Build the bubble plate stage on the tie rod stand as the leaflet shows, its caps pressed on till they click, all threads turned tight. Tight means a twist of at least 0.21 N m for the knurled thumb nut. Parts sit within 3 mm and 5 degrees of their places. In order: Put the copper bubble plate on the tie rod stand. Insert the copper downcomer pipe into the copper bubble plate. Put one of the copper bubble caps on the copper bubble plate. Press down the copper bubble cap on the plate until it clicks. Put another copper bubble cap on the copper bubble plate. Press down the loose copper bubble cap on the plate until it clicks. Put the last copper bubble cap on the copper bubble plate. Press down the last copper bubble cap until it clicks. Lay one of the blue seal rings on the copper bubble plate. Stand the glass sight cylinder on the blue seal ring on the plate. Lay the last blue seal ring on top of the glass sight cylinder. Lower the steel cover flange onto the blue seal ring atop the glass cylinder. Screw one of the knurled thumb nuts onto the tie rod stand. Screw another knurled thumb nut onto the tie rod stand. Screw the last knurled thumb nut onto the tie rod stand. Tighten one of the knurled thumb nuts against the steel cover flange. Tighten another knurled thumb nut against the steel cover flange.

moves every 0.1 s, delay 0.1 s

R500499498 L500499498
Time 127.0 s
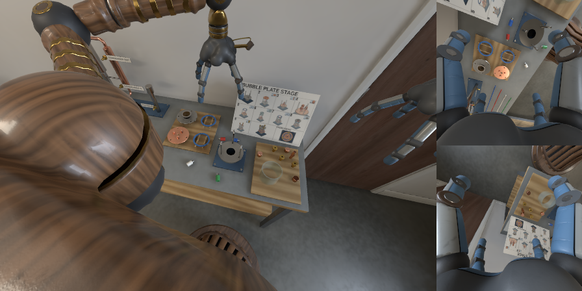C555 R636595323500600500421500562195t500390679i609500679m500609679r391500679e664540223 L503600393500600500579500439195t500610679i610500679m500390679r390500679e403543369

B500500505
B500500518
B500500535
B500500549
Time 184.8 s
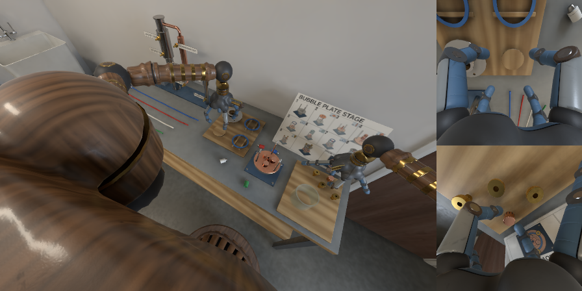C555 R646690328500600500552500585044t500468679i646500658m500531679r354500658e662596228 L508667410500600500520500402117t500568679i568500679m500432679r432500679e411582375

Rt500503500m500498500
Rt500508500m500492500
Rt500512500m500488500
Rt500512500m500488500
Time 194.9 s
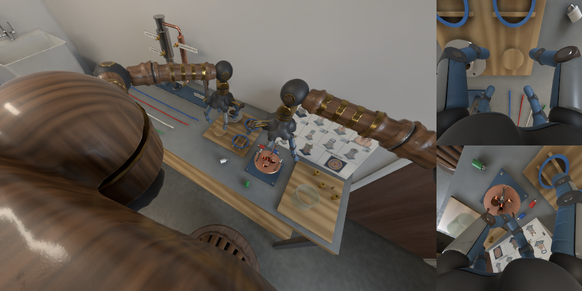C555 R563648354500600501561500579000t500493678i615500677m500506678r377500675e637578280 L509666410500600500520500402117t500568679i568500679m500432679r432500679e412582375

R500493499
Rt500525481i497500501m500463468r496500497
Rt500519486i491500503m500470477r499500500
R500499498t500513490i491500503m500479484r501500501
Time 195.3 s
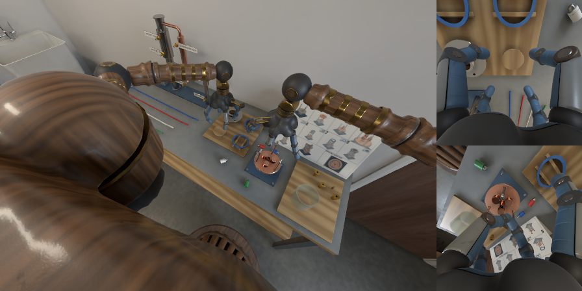C555 R563647353500600500561500579000t500493678i613500678m500506678r378500675e637577280 L509667410500600500520500402117t500568679i568500679m500432679r432500679e412582374

Rt500509493i493500503m500484488r501500501
Rt500493502i497500501m500501498r504500502
Rt500463509i501500499m500541511
Rt500426509i503500498m500577511r508500502
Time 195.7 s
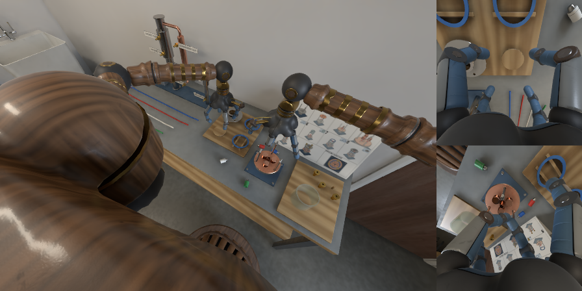C555 R563647353500600500561500579013t500481681i605500680m500513679r382500677e637577280 L509667410500600500520500402117t500568679i568500679m500432679r432500679e412582375

Rt500412500i504500498m500592503r503500500
Rt500435492i503500499r504500500
Rt500474494m500531493r503500500
Rt500489496m500517493r504500501
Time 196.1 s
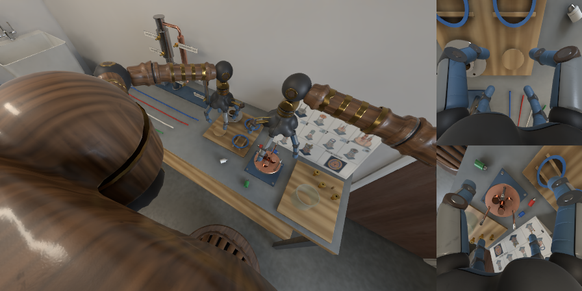C555 R563647353500600500561500579189t500393681i609500679m500602684r388500678e637577280 L509667410500600500520500402117t500568679i568500679m500432679r432500679e412582375

Rt500495498
Rm500506497
R500498498t500505499i497500500m500499499r503500500
R502489497t500512500i491500500m500492500r509500500e500492501
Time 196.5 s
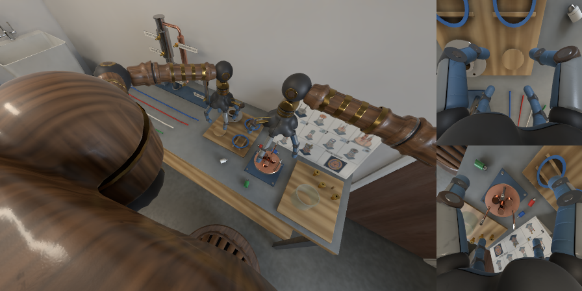C555 R563646353500600500561500579195t500390679i609500679m500610679r391500679e637577280 L509667410500600500520500402117t500568679i568500679m500432679r432500679e412582375

R505481494500501500500t500512500i488500500m500489500r511500500
R513480484t500509500i488500500m500490499r511500500
R524485473500502500500t500506500i488500500m500490499r511500500 L500498498
R535493461t500505500i488500500m500490500r511500500e530497464 L501490498
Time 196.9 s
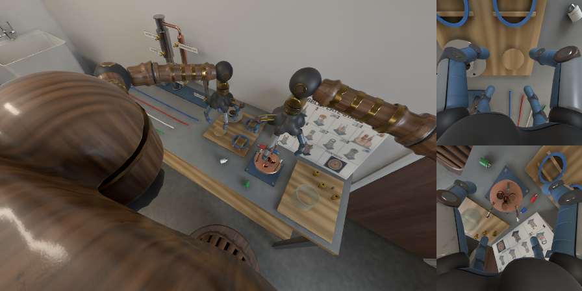C555 R567640349500600500562500579174t500404679i595500679m500597679r404500679e640574277 L509667410500600500520500402117t500568679i568500679m500432679r432500679e412582374

R542500453500502500500t500505500i488500500m500489500r511500500e535500453 L503483497
R544505451t500506500i488500500m500488500r511500500e534506447 L509484492
R544508451499502500500t500507500i488500500m500489500r511500500e530508445 L517489485
R543510452t500508500i488500500m500489500r511500500e526506444 L528499477
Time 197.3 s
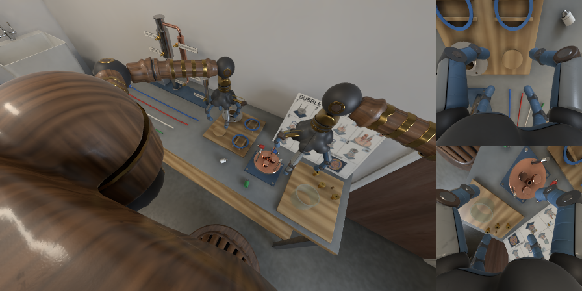C555 R585640329500600501564499577153t500411679i580500679m500583679r417500679e655574256 L511661408500600500520500402117t500568679i568500679m500432679r432500679e412580375

R543512452498502500500t500509500i490500500m500488500r511500500e523507441 L538509470
R543513452499502500500t500509500i495500500m500490500r504500500e519509437 L542512467
R543515452499502500500t500509500i497500500m500495500r505500500e515508435 L540511468
R542517453499502500500t500509500m500497500r504500500e510508436 L532511473
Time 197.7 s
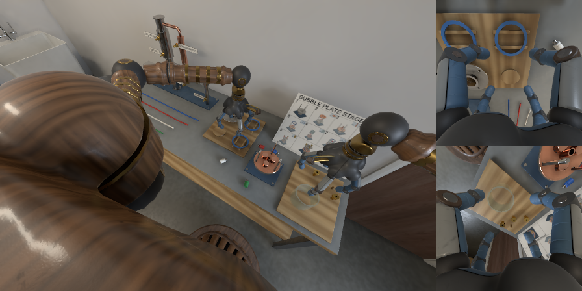C555 R606647306500600501566499575127t500423679i570500679m500570679r428500679e667579220 L530666394499600500520500402117t500568679i568500679m500432679r432500679e427584381

R540517455499502500500t500498500i498500500r502500500e506506437 L523513481500500499500
R533516462t500506499i486500498m500485498r514500498 L511517489
R524517471499502499500t500502500i499500500m500499500r501500500 L503520496
R513522484t500504500 L500517500
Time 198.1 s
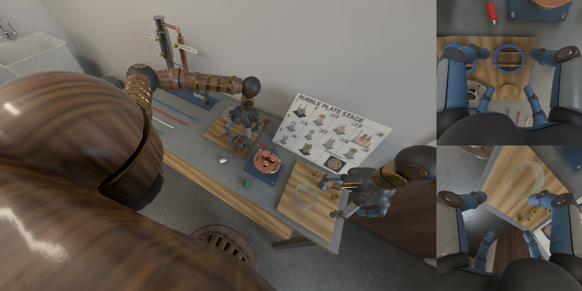C555 R620655289500600500568500573113t500429679i562500678m500562678r437500678e667582196 L536673389500600500521500402117t500568679i568500679m500432679r432500679e432589383

R505524494t500502500 L499512501
R501520499i503500500 L499506501
R499513500 L499501499
R499506499
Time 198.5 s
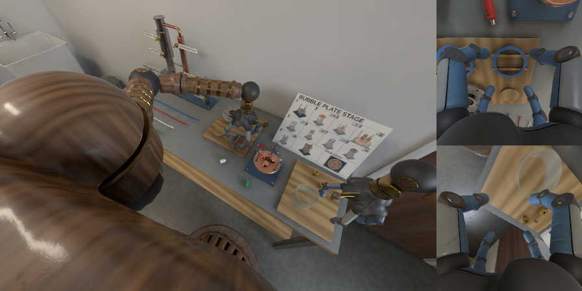C555 R622664288500600500569500573118t500431679i568500679m500568679r432500679e667587194 L536677389500600500521500402117t500568679i568500679m500432679r432500679e433591382

hold
hold
hold
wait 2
R499499500 L499500499
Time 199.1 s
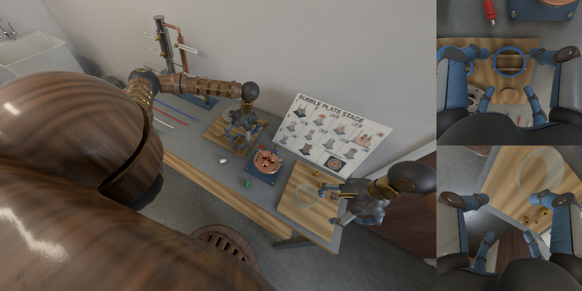C555 R622664288500600500569500573118t500431679i568500679m500568679r432500679e667587194 L536677389500600500520500402117t500568679i568500679m500432679r432500679e433591382

L499500500
hold
L499499499
hold
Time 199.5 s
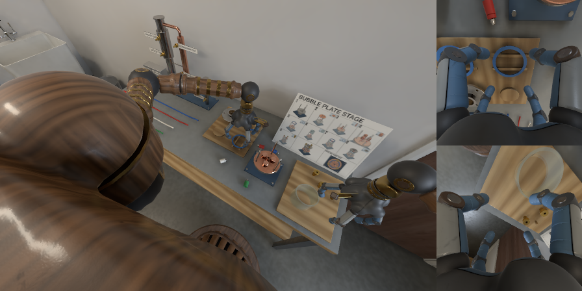C555 R622664288500600500569500573118t500431679i568500679m500568679r432500679e667587194 L536677389500600500521500402117t500568679i568500679m500432679r432500679e433592382

hold
L499509499e504504500
L498520500e504508499
L499525500
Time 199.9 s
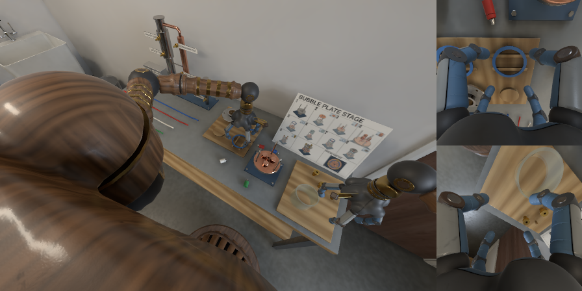C555 R622664288500600500569500573118t500431679i568500679m500568679r432500679e667587194 L536678389500600500521500402117t500568679i568500679m500432679r432500679e433592382

L499525499
L499520499
L499514499
L499506499
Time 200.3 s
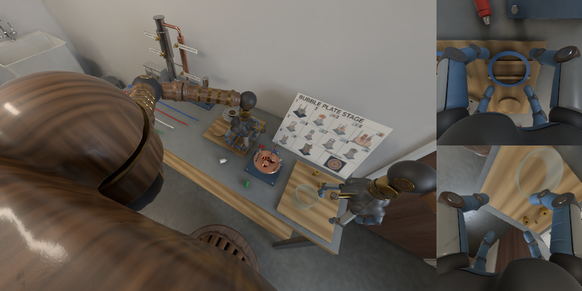C555 R622664288500600500569500573118t500431679i568500679m500568679r432500679e667587194 L536690389500600500520500402117t500568679i568500679m500432679r432500679e433599380

hold
hold
Lt500497500i497500500m500503500r503500500
Lt500492500i492500500m500508500r508500500
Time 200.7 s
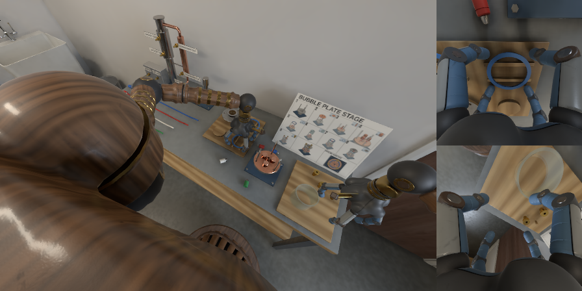C555 R622664288500600500569500573118t500431679i568500679m500568679r432500679e667587194 L535691389500600500520500402116t500568679i567500679m500432679r432500679e433599380

Lt500488500i488500500m500512500r512500500
Lt500489500i489500500m500512500r512500500
Lt500497500i496500500m500504500r504500500
Lt500496499i492500499m500508499r507500499
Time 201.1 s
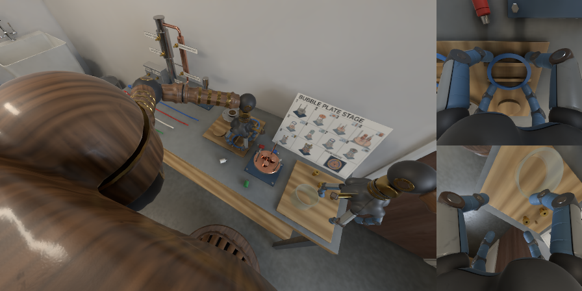C555 R622664288500600500569500573118t500431679i568500679m500568679r432500679e667587194 L535691389500600500520500402097t500558679i558501679m500442679r442501679e433599380

Lt500495499i491500498m500509498r508500498
hold
Lt500495499i492499498
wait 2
L500489499
L501478499e503487505
L507466499e508480508
L515458497e515480509
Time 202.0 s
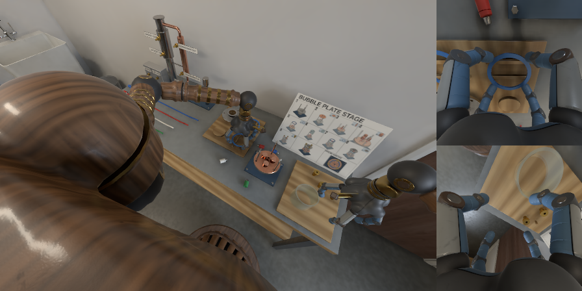C555 R622664288500600500569500573118t500431679i568500679m500568679r432500679e667587194 L536686389500600500521500402096t500558679i558500679m500442679r442501679e433596381

L528456494e528481511
L539456490e539481512
L541455481e542480511
R500500499 L536455471e539481508
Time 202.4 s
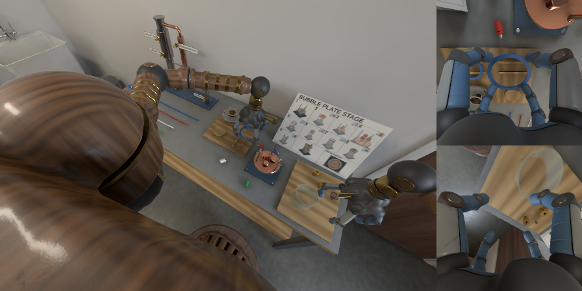C555 R622664288500600500569500573118t500431679i568500679m500568679r432500679e667587194 L548668387500600500521500402096t500558679i558500679m500442679r442501679e443587385

L529455463e534481506
L523456458i493500499r508499499e532482504
L516460453e528482503
L511463451e525484502
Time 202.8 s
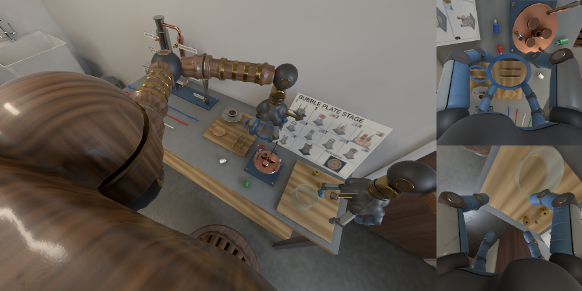C555 R622665288500600500569500573118t500431679i568500679m500568679r432500679e666587194 L561648372500600501521500402096t500558679i558500679m500442679r442501679e458578388

L507469455e522487501
L503477462e519489500
L501497473
L500516485499501500500
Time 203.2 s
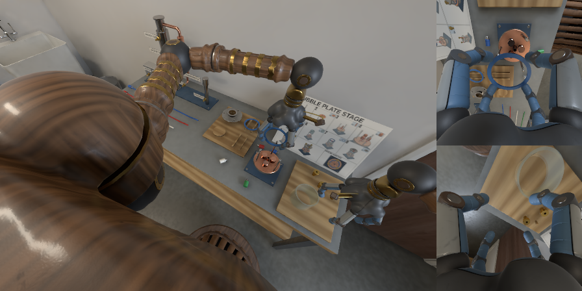C555 R622664288500600500569500573118t500431679i568500679m500568679r432500679e666587194 L565634352500600501521501402096t500558679i558501679m500442679r442500679e467571389

L499526494
L499527499
L498522500
L498514499e501506499
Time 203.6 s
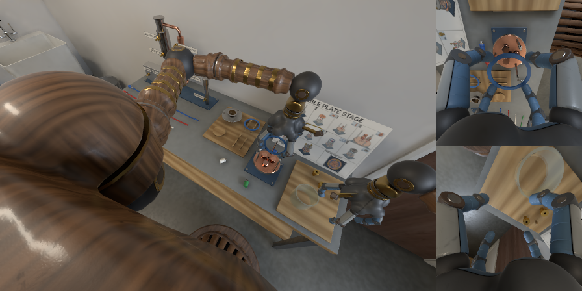C555 R622664288500600500569500573118t500431679i568500679m500568679r432500679e666587194 L565645348500600500520500402096t500558679i558501679m500442679r442500679e469578388

L499506499
L499501500
hold
hold
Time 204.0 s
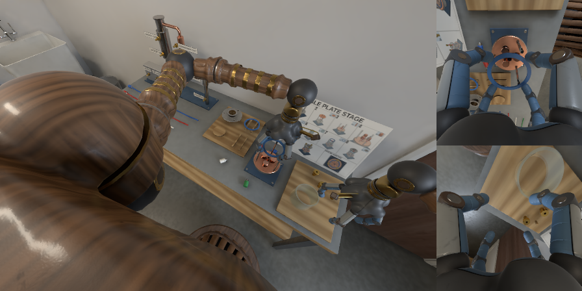C555 R622664288500600500569500573118t500431679i568500679m500568679r432500679e666587194 L565648348500600500520500402096t500558679i558501679m500442679r442500679e468578388

hold
hold
L499502499
L499506499
L499508499
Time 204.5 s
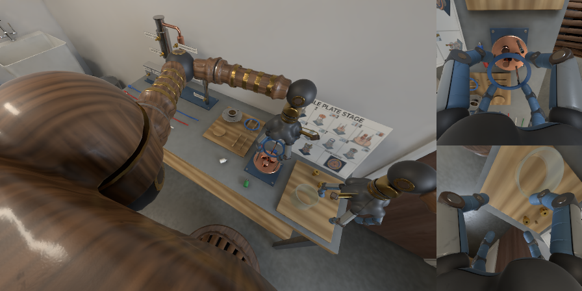C555 R622664288500600500569500573118t500431679i568500679m500568679r432500679e666587194 L565649348500600500520500402096t500558679i558501679m500442679r442500679e468579388

L499508499
L499510500
L499513500
L498521499
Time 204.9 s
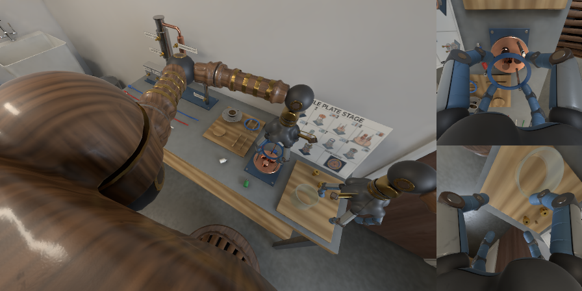C555 R622664288500600500569500573118t500431679i568500679m500568679r432500679e666587194 L565653348500600500520500402096t500558679i558501679m500442679r442500679e469581387

L498530499e500516497
L499535499e500517497
L499534500e501518496
L499527500e501517496
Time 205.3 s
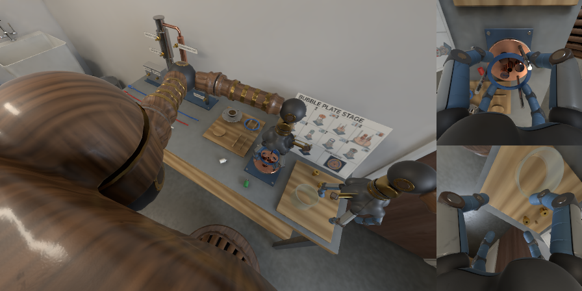C555 R622664288500600500569500573118t500431679i568500679m500568679r432500679e666587194 L565669348500600500520500402096t500558679i558501679m500442679r442500679e468590386

L499519500e500512497
L499513499e500508498
L498508499e501504499
L498504500
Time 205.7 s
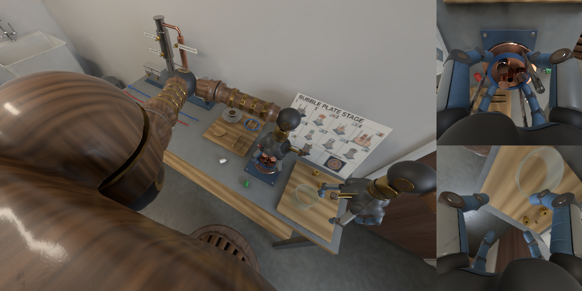C555 R622664288500600500569500573118t500431679i568500679m500568679r432500679e666587194 L565676348500600500520500402096t500558679i558501679m500442679r442500679e468594385

L499500500
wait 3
Lt500498499i496500499m500504499r504500499
Lt500499500i499500500m500501500r501500500
Lt500501500i501500500m500499500r499500500
Lt500502500i502500500m500498500r498500500
Lt500502500i502500500m500498500r497500500
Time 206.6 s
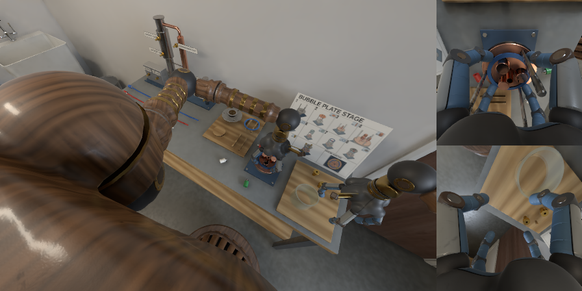C555 R622664288500600500569500573118t500431679i568500679m500568679r432500679e666587194 L565676348500600500520500402100t500560679i560501679m500440679r440500679e468593385

Lt500503500i503500500m500497500r497500500
Lt500507500i508500500m500491500r491500500
Lt500507500m500490500r490500500
Li505499500r491499500
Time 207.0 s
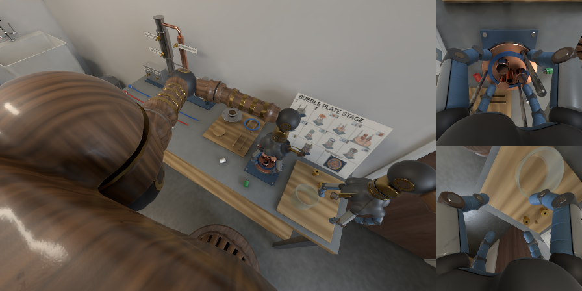C555 R622664288500600500569500573118t500431679i568500679m500568679r432500679e666587194 L565676348500600500520500402113t500566679i566501679m500433679r433500679e468593385

Lm500498500r497499500
L499499499m500501500r501500500
L499497499
L499497499m500502500r502500500
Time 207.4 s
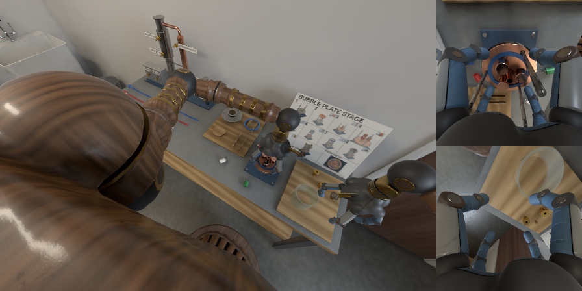C555 R622664288500600500569500573118t500431679i568500679m500568679r432500679e666587194 L565675348500600500520500402117t500568679i567500679m500431679r431500679e468593385

L499498499
hold
hold
L499491500t500501500i501500500m500499500
L499479500
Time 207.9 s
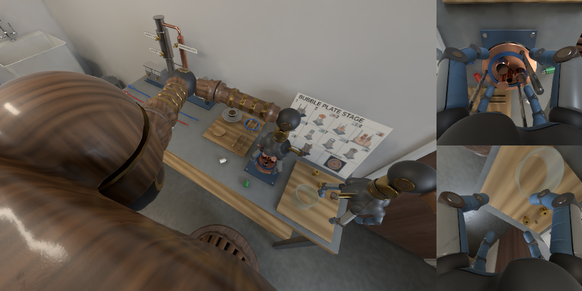C555 R622664288500600500569500573118t500431679i568500679m500568679r432500679e666587194 L565675348500600500520500402116t500568679i567500679m500432679r432500679e468593385

L499463499e502481504
L499451498e503474505
L499445500e503471505
L499446500e504470504
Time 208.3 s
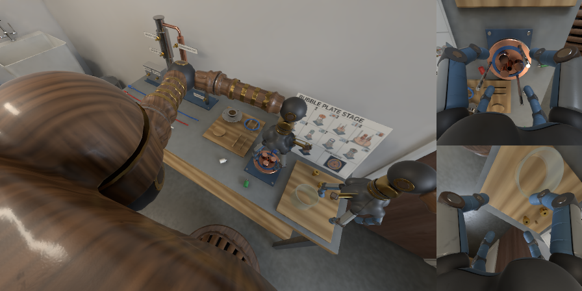C555 R622664288500600500569500573118t500431679i568500679m500568679r432500679e666587194 L565657348501600500520500402117t500569679i568500679m500431679r432500679e468582387

R499499500 L499455502
L498468507
L495485521
R499498500 L492500535
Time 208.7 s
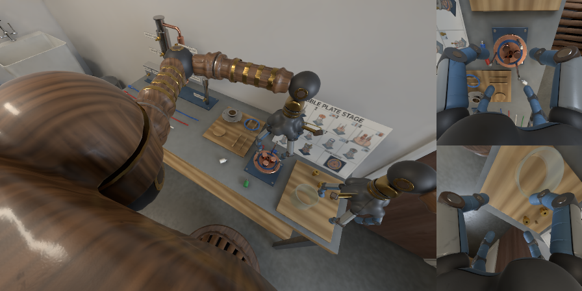C555 R622664288500600500569500573118t500431679i568500679m500568679r432500679e666587194 L565640351501600500519500402117t500569679i568500679m500431679r432500679e466575389

R498491500e501493502 L489509547e480503501
R496484502e502490505 L488512555e478502501
R488483508e502493515 L487513558e480505500
R479487515e501498528 L487513557e484507499
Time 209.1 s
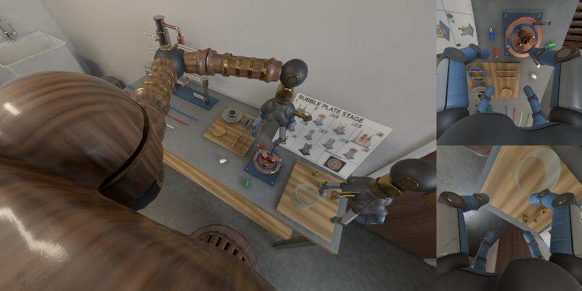C555 R621660289500600500569500572118t500431679i568500679m500568679r432500679e667584197 L561644372500600499520499402117t500569679i568500679m500431679r432500679e456576388

R468491523e500501543 L488513557e488504499
R461495529e497504552 L488513557e492503500
R464499527e495505548 L488513557e495505499
R472502520e494506536 L488512557e500505500
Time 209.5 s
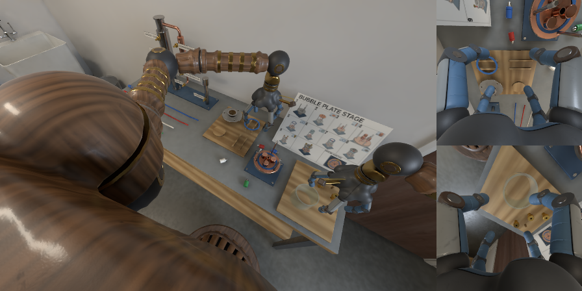C555 R609657298500600500569500572118t500431679i568500679m500568679r432500679e667584212 L557649395500600499520499402117t500569679i568500679m500431679r432500679e452577388

R484509510e495509519 L488512555e504504501
R494516502e497512505 L490511550e507504500
R499516499e498511499 L493512539e510506501
R500512498e499508498 L495514527e510507500
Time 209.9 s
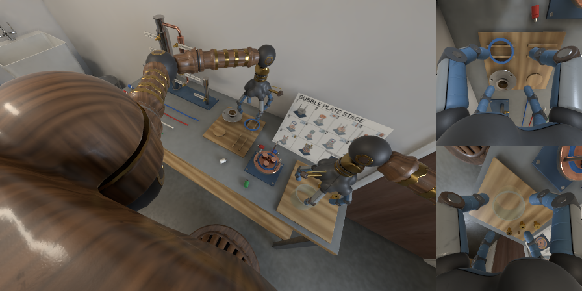C555 R601662304501600499569500572118t500431679i568500679m500568679r432500679e665589222 L551656422500600499520499402117t500569679i568500679m500431679r432500679e453580387

R500506498e500504498 L497519514
L499521504
L500518499
L501511498
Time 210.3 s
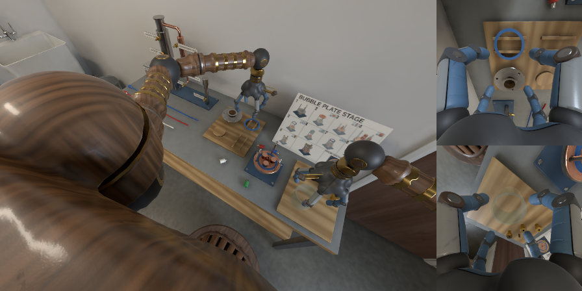C555 R601664304500600500569500573118t500431679i568500679m500568679r432500679e664590221 L550664428500600499520499402117t500569679i568500679m500431679r432500679e454583387

L501505498
hold
hold
hold
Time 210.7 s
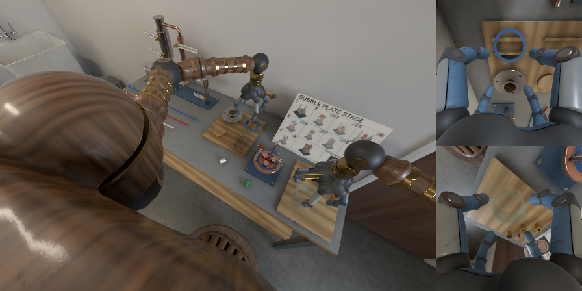C555 R601664304500600500569500573118t500431679i568500679m500568679r432500679e665590222 L550667428500600500520500402117t500569679i568500679m500431679r432500679e454585386

hold
R500510499
R500520499
R500525498
R500526498
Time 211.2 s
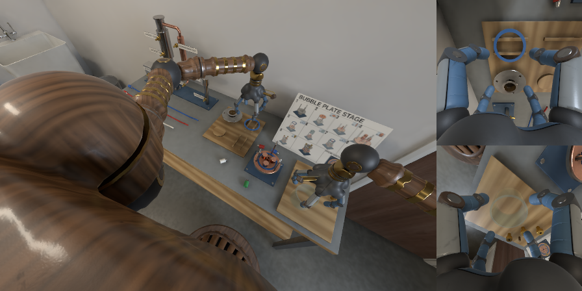C555 R601672304500600499569500573118t500431679i568500679m500568679r432500679e664594221 L550667428500600500520500402117t500569679i568500679m500431679r432500679e454585386

R500521499e498509499
R499513499
R499506499
hold
